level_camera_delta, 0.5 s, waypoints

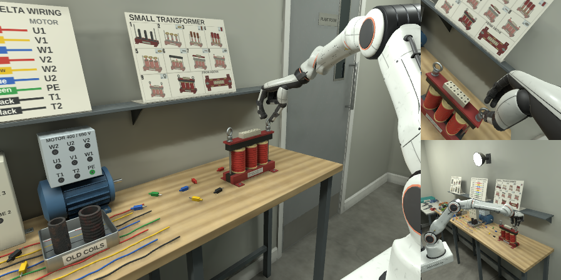R 231 217 1091, -21 96 15, -75 -26 61, 18, tips 21 45 177, 34 84 178, 9 85 178, -14 57 85, -31 56 77. Camera 1300, -1 27 96, 100 4 0

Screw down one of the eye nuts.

R551460468484520482511t500496499i500507500m500506500r500499508l501499507
